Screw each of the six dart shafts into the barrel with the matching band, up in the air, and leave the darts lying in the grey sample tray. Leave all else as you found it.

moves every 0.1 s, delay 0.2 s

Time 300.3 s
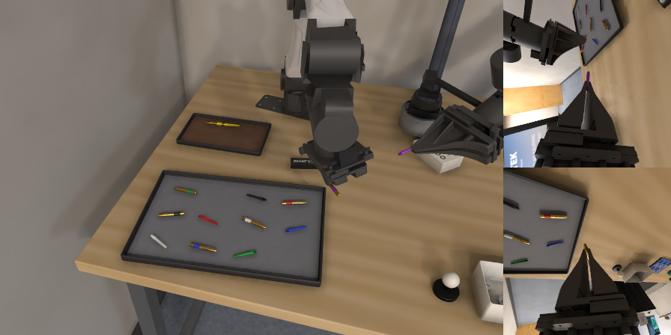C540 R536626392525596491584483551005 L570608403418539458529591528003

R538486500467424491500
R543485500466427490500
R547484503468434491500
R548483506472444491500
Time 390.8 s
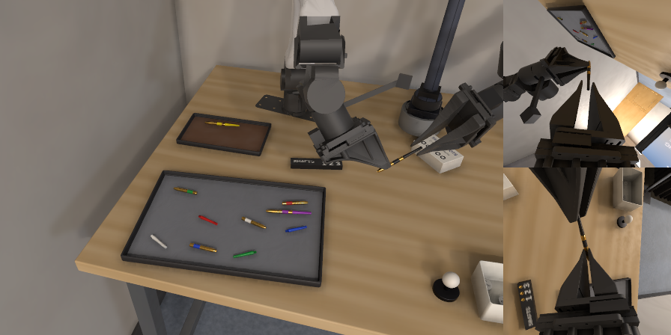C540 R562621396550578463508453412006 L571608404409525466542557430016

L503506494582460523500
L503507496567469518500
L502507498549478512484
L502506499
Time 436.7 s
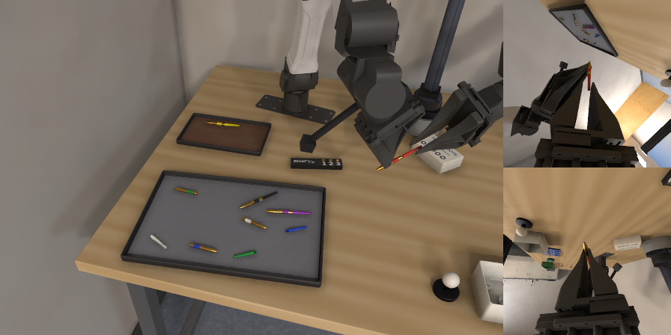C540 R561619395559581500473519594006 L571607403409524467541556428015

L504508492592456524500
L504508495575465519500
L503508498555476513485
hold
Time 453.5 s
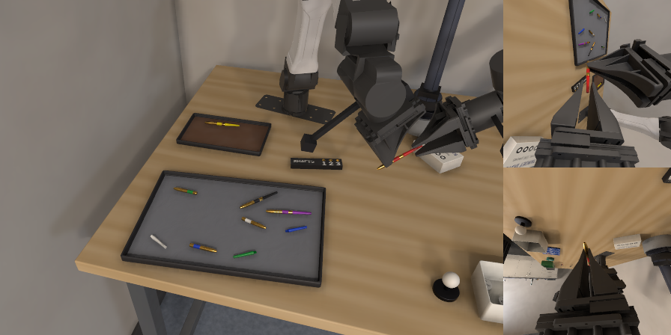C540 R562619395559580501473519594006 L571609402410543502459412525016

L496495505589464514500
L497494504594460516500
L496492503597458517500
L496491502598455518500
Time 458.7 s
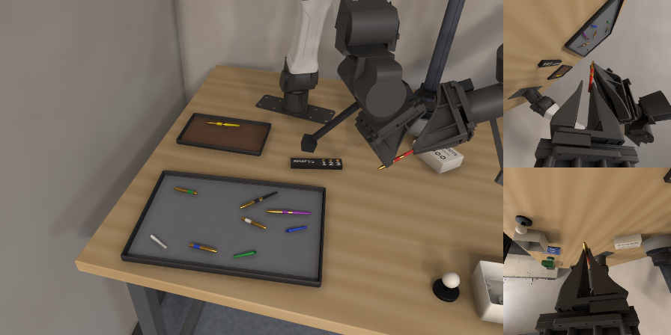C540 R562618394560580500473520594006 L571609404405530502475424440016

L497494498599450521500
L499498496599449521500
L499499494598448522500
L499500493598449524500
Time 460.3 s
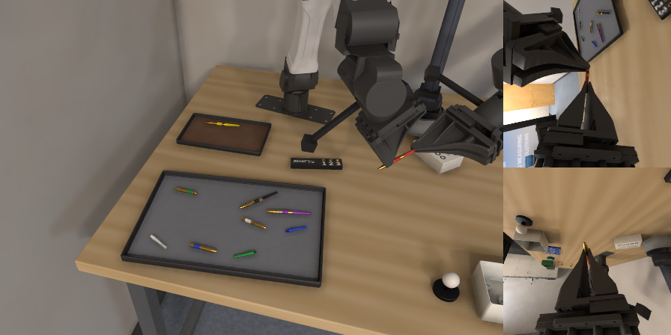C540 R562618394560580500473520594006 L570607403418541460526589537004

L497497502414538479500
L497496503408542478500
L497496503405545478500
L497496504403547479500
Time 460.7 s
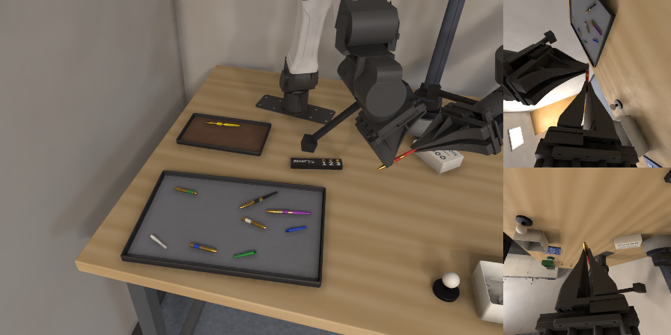C540 R562618394560580500473520594006 L570608403414532459542588480004

L498497504402549480500
L498498505401551481500
L499501506401552481500
L499504507401553481500
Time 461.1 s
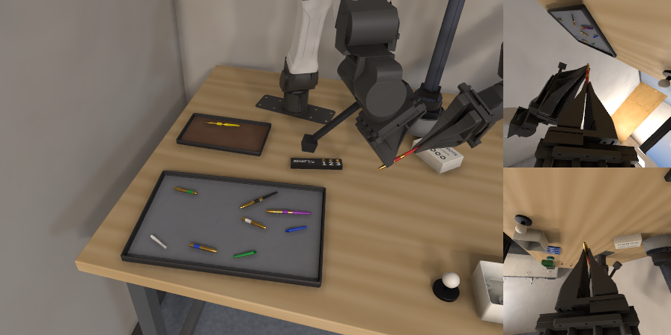C540 R562618395560580500473520594006 L571608403407523471536539415004

L500505507402553482500
L500506507402552483500
L500507506403551484500
L500507506403550484500
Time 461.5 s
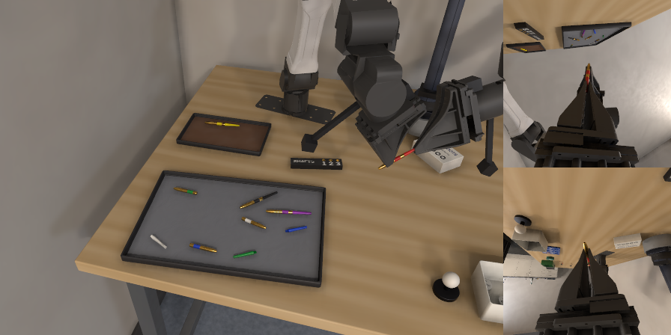C540 R562618395560580500473520594006 L571608403403523490500462408004

L501507505403549483500
L502507504406545483500
L502507504423536485500
L502507503
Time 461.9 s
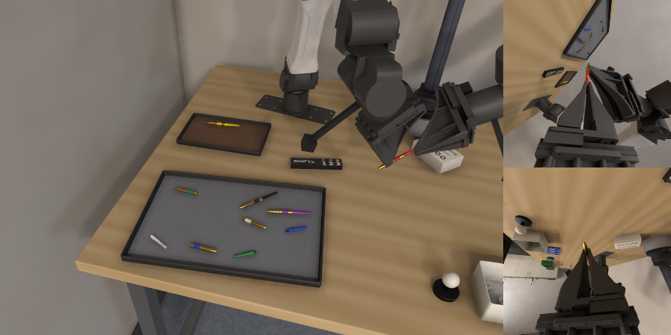C540 R562618395560580500473519594006 L571608402406533502468412466004

L503508503465517490500
hold
hold
hold
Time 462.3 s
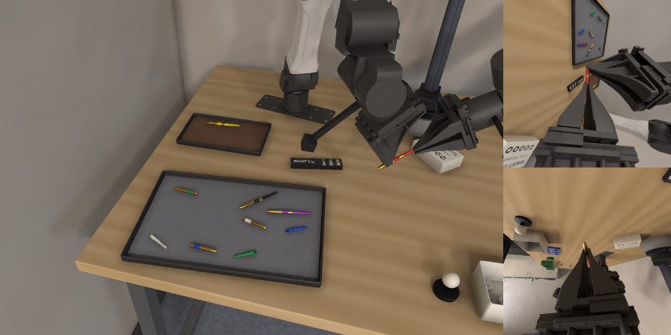C540 R562618395560580500473519594006 L571608402409541502460410518004

L503508503497503495522
hold
hold
hold
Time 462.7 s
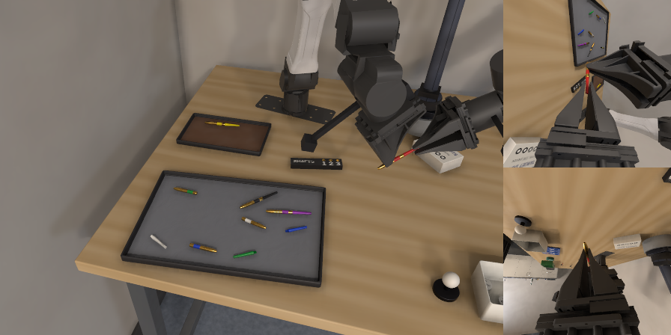C540 R562618395560580500473519594006 L571609402410543502459413527020

R495499495498500501500 L499499500501501500500
R484507493500500504500 L497491498504499503500
R466515488502502508500 L495487497512495506500
R445524481504506514500 L494485498525490509500
R424531474507513519500 L493483499541484512500
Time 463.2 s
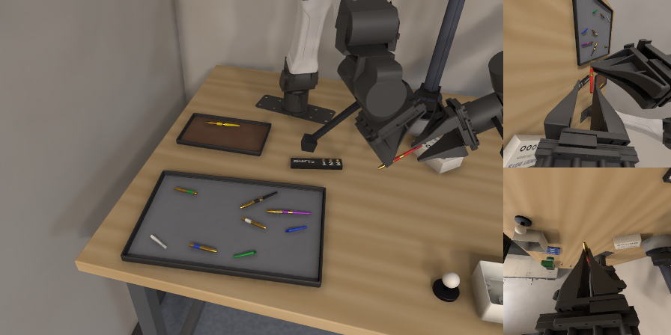C540 R561618395559580500473519594006 L572610402411545502457414528026

R410533469509519524500 L492483500557478515500
R403531469510522526500 L493483501569472516500
R401526471510524528500 L494484500577468517500
R400523474510525528500 L495485500580466518500
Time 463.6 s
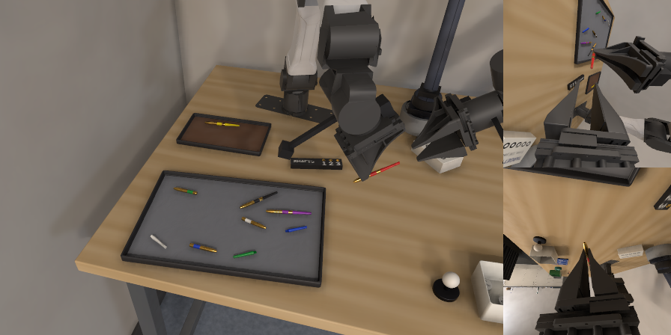C540 R548624389551586499480513597006 L571609402409541503459409505026

R400524477509525528500 L496486499581464518500
R404529477507524525500 L496485499580464518500
R410536475504523522500 L496486500578464519500
R429545479502518517500 L496486501573466518500
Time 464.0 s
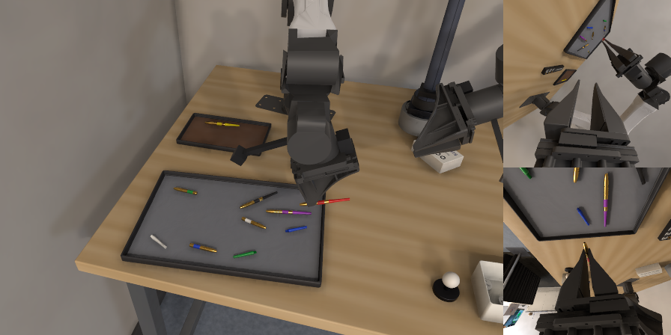C540 R524630380531595496497505600006 L571609402405530500475421444026

R455553487502512510500 L496487502565469517500
R478550496502506504500 L496488502552475514500
R494541504503503501500 L496490502534483510500
R500531510505501499500 L497491501519490507500
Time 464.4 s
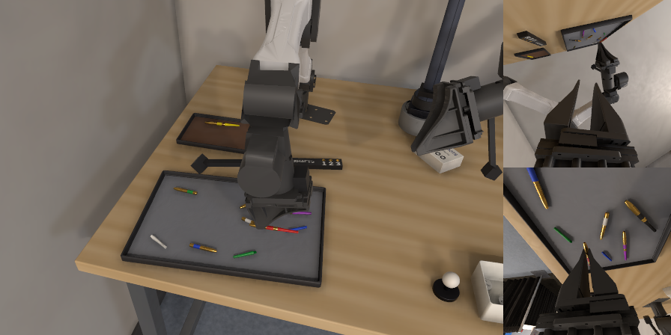C540 R503640375515599496514502599006 L571608403403523489503466406026

hold
R501515505503501499512
hold
hold
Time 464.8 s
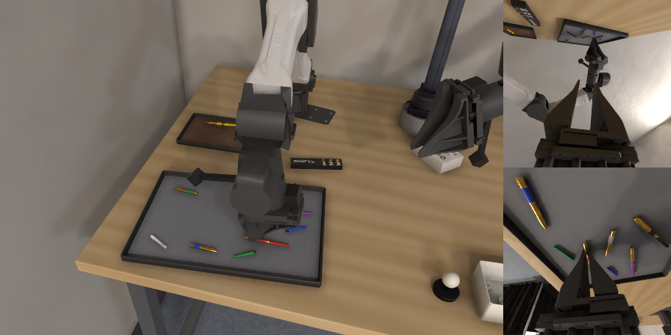C540 R502646375514599497516501599006 L571608403404522482517492402026

hold
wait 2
R500497507503500499500 L497490498513493506500
R499480505501499499500 L497490496527485509500
R497468503499495500500 L498493495545476513500
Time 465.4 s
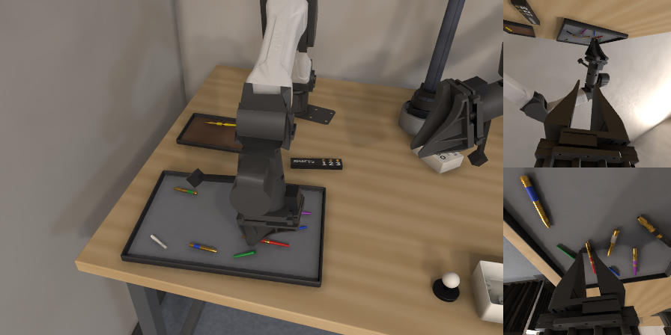C540 R501646374514599495515503599018 L571608403404522481518494402026

R495458499498489503505 L499495494561467516500
R489456486496475516500 L498495494570463519500
R485459475496462530500 L498495494574461521500
R492468471497455536500 L498496496570464520500
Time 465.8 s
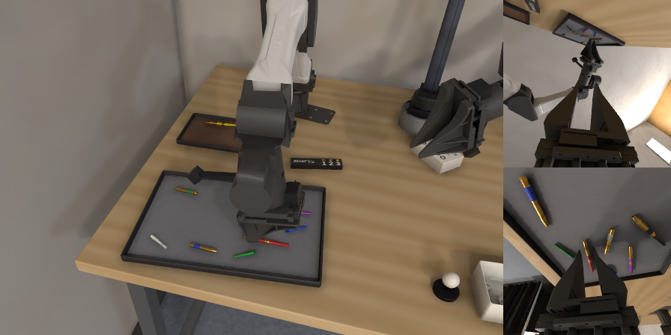C540 R501645375514599497515501599021 L571608403405522477526511404026

R502478472498455536500 L498497498562468518500
R512486477499463527500 L500500500545477512500
R514493487499475517500 L503503502528486507500
R508494494 L504504502515492503500
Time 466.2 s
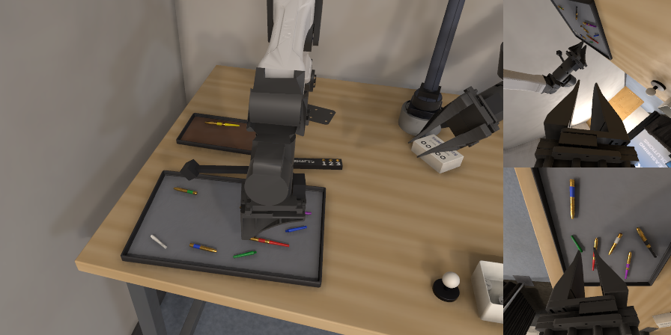C540 R500638370495600497485502599023 L570607402411525463544568441026

hold
hold
hold
hold
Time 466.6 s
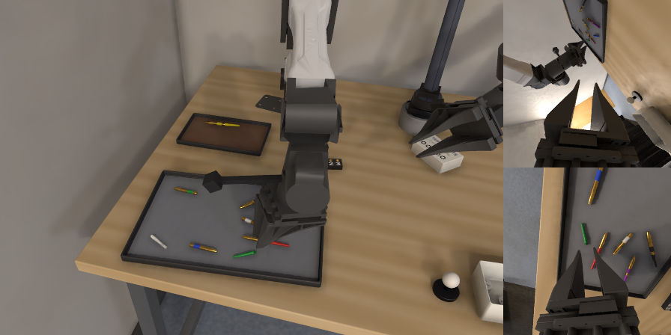C540 R504639368484599497466497594023 L570607402413528459544581463026

R499488498497499502500
hold
hold
R496502497499499501500
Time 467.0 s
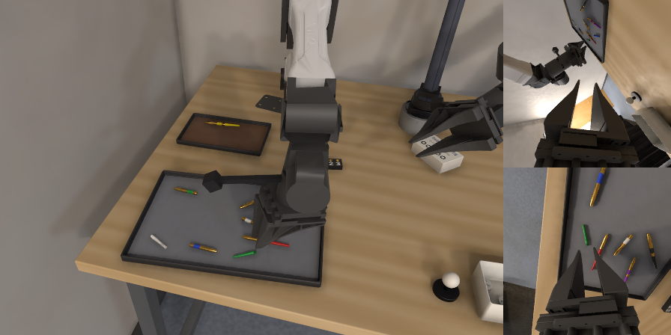C540 R504639367483598496465498594023 L570607402413528459544582464026

R494513496500500501500
R491521494499499502500
R490527493
R490532496
R489535499502500502500
R489532503503500502500
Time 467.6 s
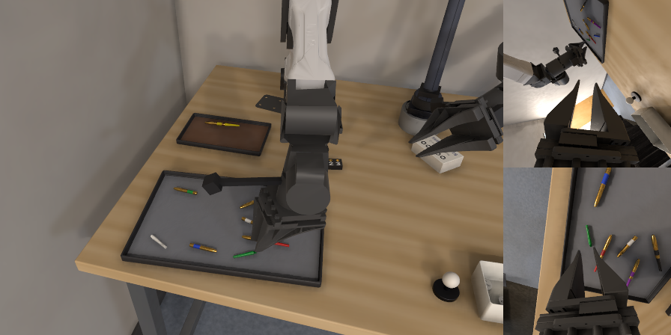C540 R503640366482598494465500594023 L570607402413528459544582464026

R491526506504500502500
hold
R494515505
R494514504503500502478
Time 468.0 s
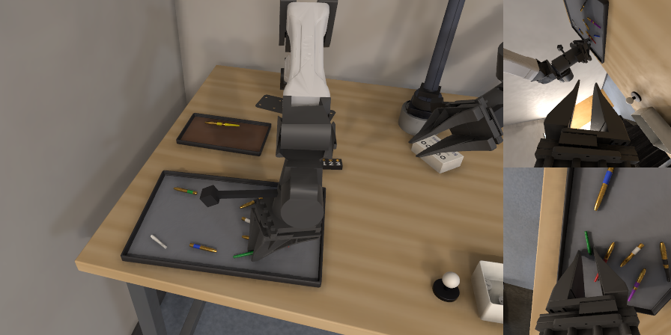C540 R502646366482598495465498594023 L570607402413528459544582464026

hold
R495514503
hold
hold
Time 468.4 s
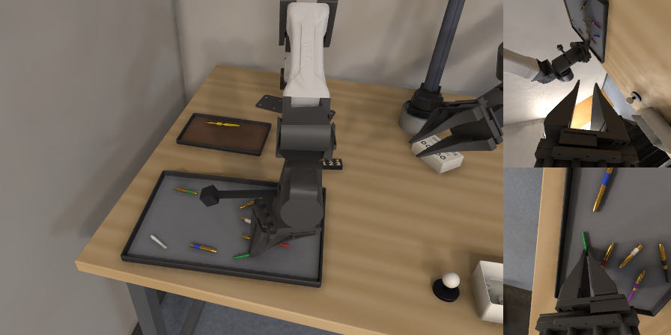C540 R501646366481598495465498594005 L570607402413528459544582464026

hold
R499497505502501500500 L502502500511495502510
R503481506500504499500 L500499499523489506500
R508468511499512496500 L499498498538483511500
R514458517497524493500 L499498498549478515500
R522457525493544487500 L500498498553476516500
